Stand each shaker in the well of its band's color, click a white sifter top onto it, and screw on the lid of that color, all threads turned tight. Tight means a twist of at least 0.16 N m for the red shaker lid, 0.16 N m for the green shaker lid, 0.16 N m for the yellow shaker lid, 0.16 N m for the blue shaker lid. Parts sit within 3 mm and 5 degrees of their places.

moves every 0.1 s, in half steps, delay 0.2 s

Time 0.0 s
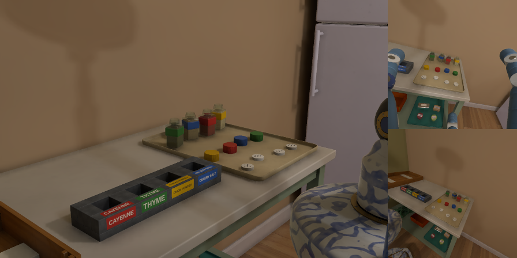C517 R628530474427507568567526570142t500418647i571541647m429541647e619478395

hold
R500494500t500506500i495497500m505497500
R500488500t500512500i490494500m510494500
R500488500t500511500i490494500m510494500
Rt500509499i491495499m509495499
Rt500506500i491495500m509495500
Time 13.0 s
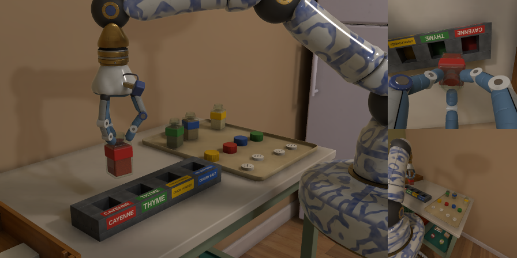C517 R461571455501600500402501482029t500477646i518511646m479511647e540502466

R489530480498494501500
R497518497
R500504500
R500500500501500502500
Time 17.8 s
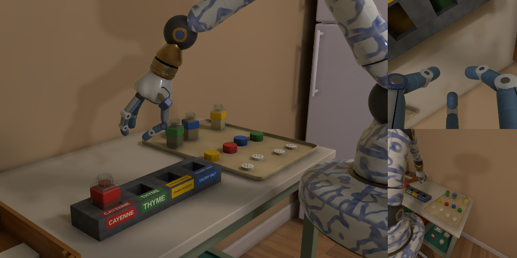C517 R466576484457590505410457511043t500471646i526515646m474515646e565480477

R525498601494536502500
R523498602492536502500
R523500602493536498500
R523500604491534492500
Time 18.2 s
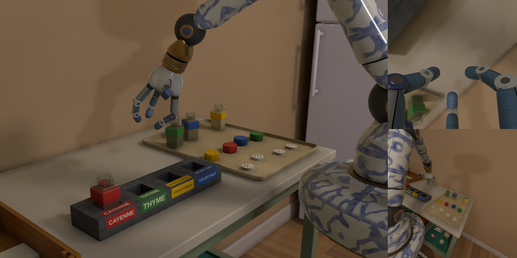C517 R472576509458590513419457540043t500471646i526515646m474515646e567480481

R521500603487534481500
R521502603482534472500
R519506603481532466500
R519508603478530465500
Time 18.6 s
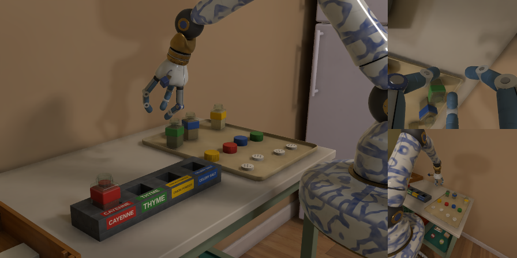C517 R477576529468594515428466561043t500471646i526515646m474515646e565483489

R521516596482528470500
R520524586486524477500
R513530559491516486500
R505534528
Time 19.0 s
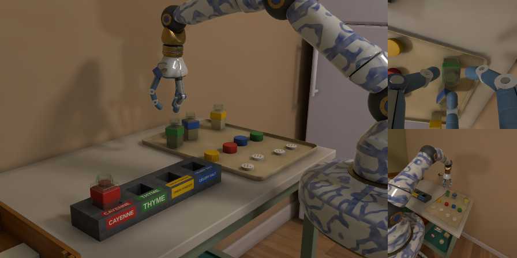C517 R483579553496600503441496581043t500471646i526515646m474515646e552500503

R500524506502502499500
hold
R500502500
hold
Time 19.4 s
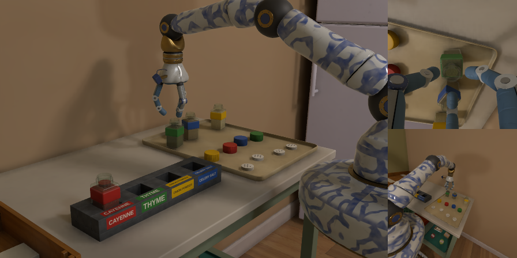C517 R484585559501600500445500584043t500471646i526515646m474515646e548511510

hold
R500506500
R503516503499500503500
R503526503
R503528501
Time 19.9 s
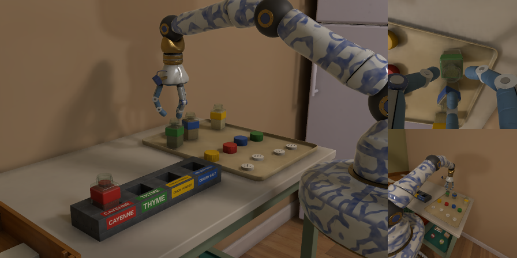C517 R484585559501600500445500584043t500471646i526515646m474515646e548511510

R500524500t500504500i496498500m503498500
R500516500
R500508500t500504500i496498500m503498500
Rt500504500i496498500m504498500
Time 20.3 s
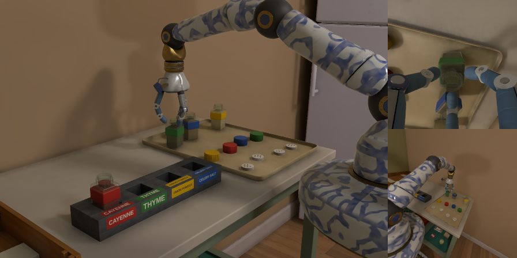C517 R485591559500600500445500584042t500472646i525514646m475514646e548511511

R500502500t500504500i496498500
Rt500504500i496498500m504498500
Rt500500501i499499500m501500500
Rt500503499i495497498m505497498
R500498500t500506497i491494496m509495496
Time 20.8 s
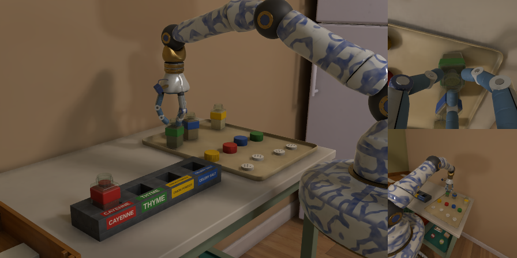C517 R485592559499600500445500584032t500477647i520512647m479512647e548512511

R500492500t500508496i489493494m511494495
R500480500i490494495
R502468499
R502472499
hold
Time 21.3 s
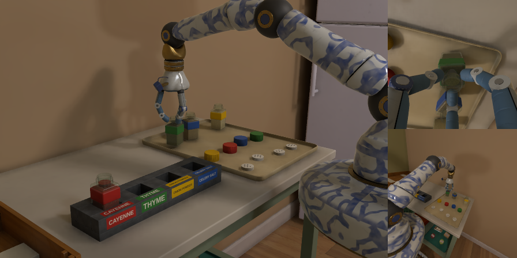C517 R485589559500600500445500584030t500478646i519511646m480512646e548511511

R500494500
hold
R500498500
hold
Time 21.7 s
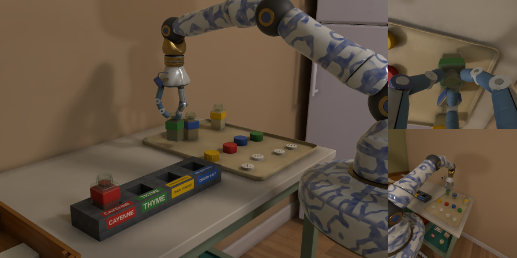C517 R485587559500600500445500584030t500478646i519511646m480512646e549510510

hold
R500500500
hold
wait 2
R498480482500496500500
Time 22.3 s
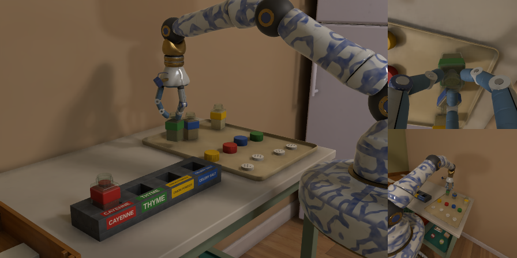C517 R485587559500600500445500584030t500478646i519511646m480512646e549510510

R495464459500492500500
R492458429500482500500
R487462408500472500500
R487468395501464497500
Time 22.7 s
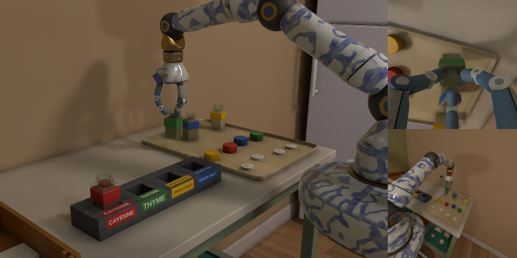C517 R484582553499600500442500581030t500478646i519511646m480512646e550507508

R485474391499460498500
R485478391499456498500i490495496m509493496
R487480389499454498500
R485484389499454498500
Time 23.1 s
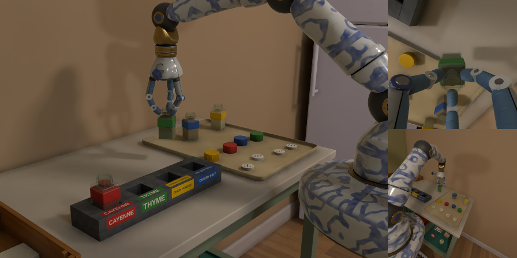C517 R481577533500600500424499565030t500478646i519511646m480512646e552496497

R485486389500454500500
R485488389498454501500
R487488389499452498500m510495495
R485490389499454498500
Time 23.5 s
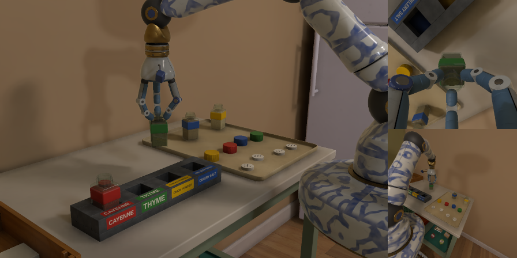C517 R477573506500600501405499530030t500478646i519511646m479511646e554490487

R484494387499456498500
R487498389499458498500
R485502389500460500500
R485510396498464501500
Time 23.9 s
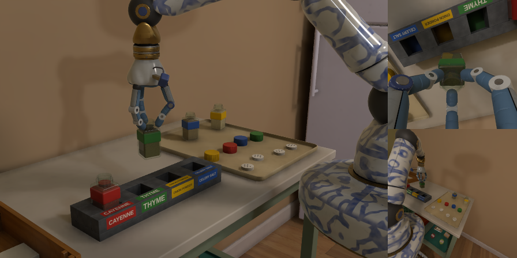C517 R474571482500600501400500496030t500478646i519511646m479511646e553489479

R487520409498472501500
R492530444498482501500
R498534473498490501500
R501522496
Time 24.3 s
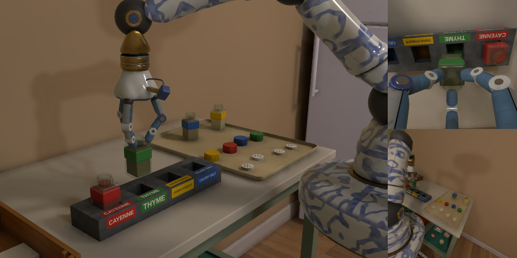C517 R470575460500600500404500472030t500478646i519511646m479511646e549492472

R500506500500500500500
hold
hold
hold
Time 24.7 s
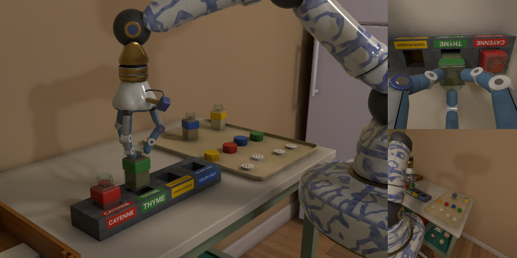C517 R470579459500600500405500469030t500478646i519511646m479511646e548493471

hold
R501496502
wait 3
R504502501497498499500
R507508502494496500500
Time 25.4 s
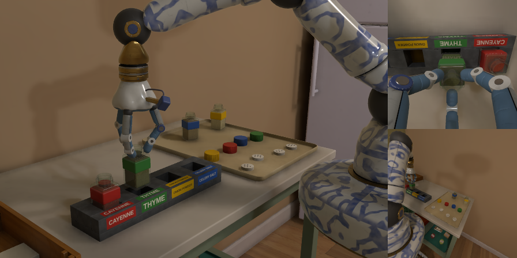C517 R470579459500600500405500469030t500478646i519511646m479511646e548493471

R505510503
R503512501
R502516499
R500516500
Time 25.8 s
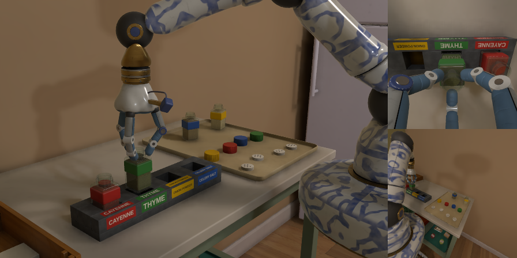C517 R471580459500600497405499468030t500478646i519511646m479511646e548493472

R500508500
R500502500i490494495m510495496
hold
hold
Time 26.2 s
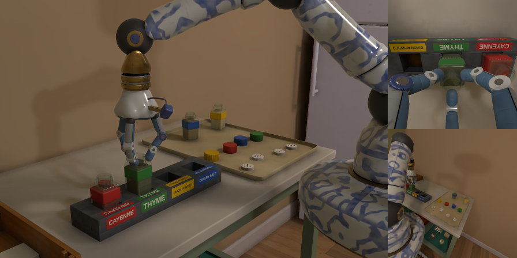C517 R471584459500600497405499468030t500478646i519511646m479511646e548494472

R500512500
R500524500t500505498i493495496m507496497
R500524500t500502499i497498499m503499499
R500516500t500499500i500501500m499500500
Rt500499500i501501500m499501500
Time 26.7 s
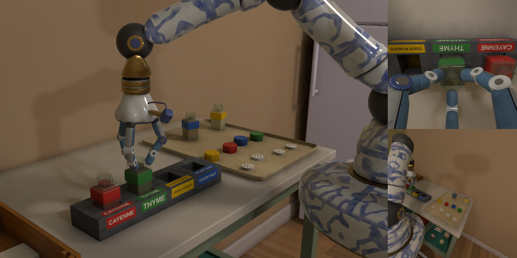C517 R471587459500600497405499468030t500477646i519511646m479511646e547494473

Rt500498500i502501500m498501500
Rt500498500i502501500m498501500
Rt500494500i506504500m495503500
Rt500492500i508504500m496503500
R500496500t500494501i506503500m499501500
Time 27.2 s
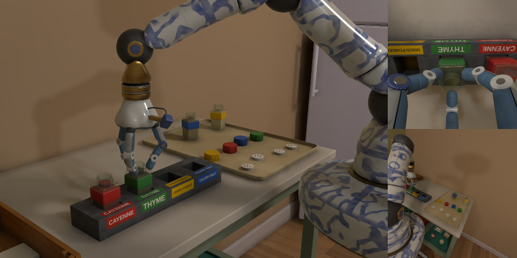C517 R471589459500600497405499468034t500475646i521512646m477513646e546495473

R503478501500502500500t500500501i503501501
R504460507500504500500i499500500
R512460530501508502500i498499500
R518470555501512508500m500500501
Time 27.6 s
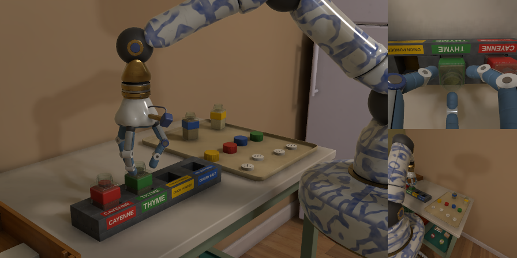C517 R471587459500600497405499468046t500469646i528516646m474514646e547494473

R528478579501516516500
R535480594503518522500
R536484598505520528500
R536490598506522532500
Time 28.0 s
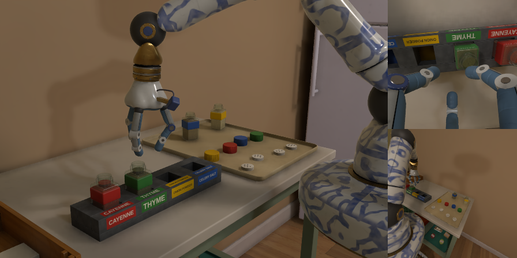C517 R475580470493600498403493477044t500471647i526515646m474514647e555487476

R537492600506524532500
R537494600507526527500
R536494598505526522500
R534494598503526516500
